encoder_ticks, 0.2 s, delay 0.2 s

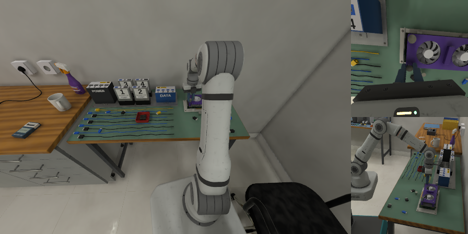R joints 13 27 93 0 60 170, 601 -124 93, 0 0 -100, -5 -100 0, 17. Torso joints 408. Camera 1 131 590, 67 -17 -72, -24 -97 0
2194,2355,3106,2047,2729,3980,17,408

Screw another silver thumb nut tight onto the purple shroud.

2195,2355,3106,2047,2729,3819,32,408
